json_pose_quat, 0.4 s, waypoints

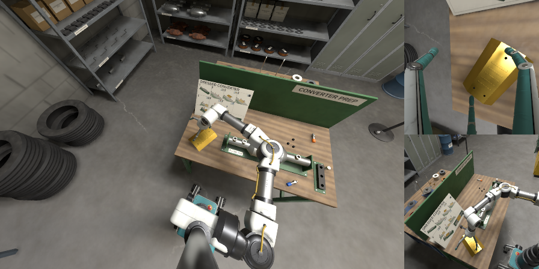R 554 269 78, 15 34 -93, -38 -85 -37, 175, tips 0 -97 199, 84 48 200, -84 48 199. Base. Camera 98 24 991, 41 19 -89, 41 -91 0
{"arm": {"position": [0.554, 0.269, 0.078], "rotation": [0.183, -0.961, 0.203, -0.037], "gripper": 0.175, "thumb": [0.000, -0.097, 0.199], "index": [0.084, 0.048, 0.200], "middle": [-0.084, 0.048, 0.199]}, "base": [0.000, 0.000, 0.000]}

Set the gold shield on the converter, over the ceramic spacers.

{"arm": {"position": [0.555, 0.271, 0.071], "rotation": [0.185, -0.961, 0.203, -0.037], "index": [0.083, 0.048, 0.199]}, "base": [0.000, -0.001, 0.000]}
